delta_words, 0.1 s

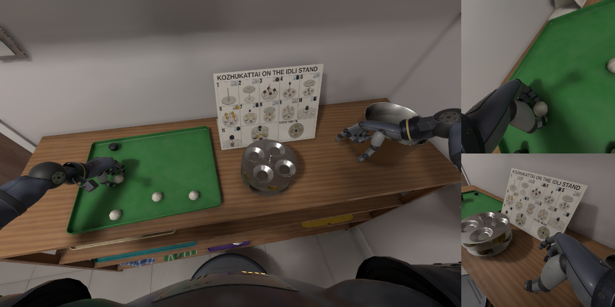R 393 489 365, -45 87 -22, -44 0 90, 52, tips 15 1 124, 15 92 126, 6 44 74, -9 40 66, -21 39 60. L -425 621 321, 0 100 0, -34 0 -94, 17, tips 15 -24 124, 15 -70 125, 6 -43 73, -10 -40 65, -21 -39 58. Base. Head -3 55. Camera 641, 0 82 57, 100 0 0

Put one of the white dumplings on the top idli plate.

R open 1t499500500i500500500m500500500r500500500l500500500 L right 1 up 2 close 16t500493499i500506499m500500497r500500498l501500498 B500500500
